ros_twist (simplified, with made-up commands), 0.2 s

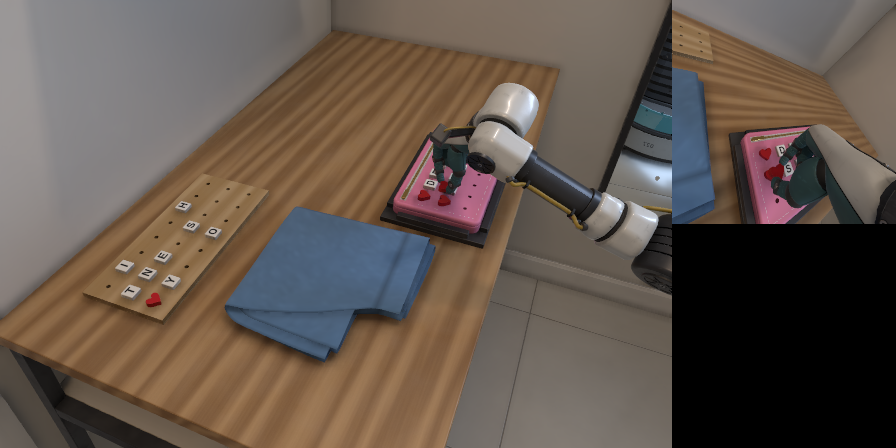R 511 -652 101, 1 -1 -100, 47 -88 1, 10, tips 15 30 124, 15 63 125, 7 45 62, -10 43 56, -22 41 51. Base. Camera 613 196 710, 9 -75 -65, -99 -12 0

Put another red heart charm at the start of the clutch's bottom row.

twist: {linear: {x: -0.002, y: 0.005, z: 0.003}, angular: {x: 0.00, y: -0.01, z: 0.00}}
gripper: {position: 0.000}
thumb: {thumb_x: 0.000, thumb_y: 0.000, thumb_z: 0.000}
index: {index_x: 0.000, index_y: 0.000, index_z: 0.000}
middle: {middle_x: 0.000, middle_y: 0.000, middle_z: 0.000}
ring: {ring_x: 0.000, ring_y: 0.000, ring_z: 0.000}
little: {little_x: 0.000, little_y: 0.000, little_z: 0.000}
cmd_vel: {linear: {x: -0.097, y: 0.064}, angular: {z: -0.16}}
